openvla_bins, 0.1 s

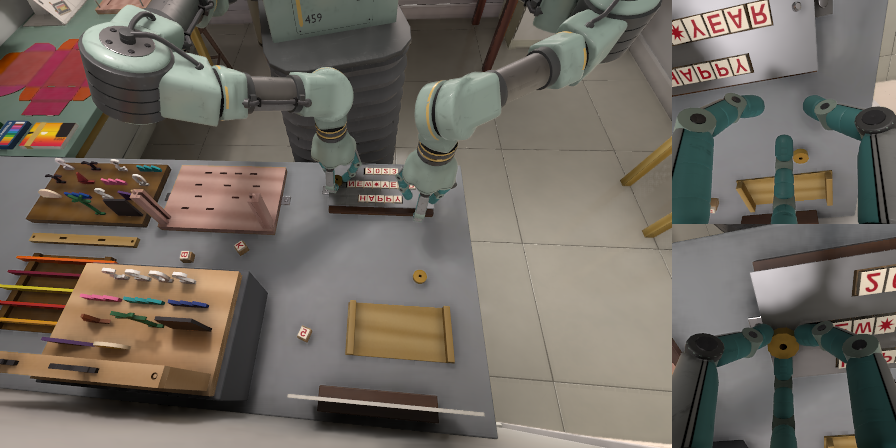R 2 -105 739, 7 48 87, 73 58 -37, 22, tips 0 -19 146, 16 10 145, -17 9 145. L 173 -45 648, 7 48 87, 96 -26 7, 39, tips 0 27 147, 24 -14 147, -24 -14 147. Base. Camera 640, -7 -49 -87

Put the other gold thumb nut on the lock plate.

128 128 128 128 128 128 12 128 128 128 128 128 128 128 128 128 127 149 123 127 118 110 71 128 128 128 128 128 128 128 128 128 128 128 128
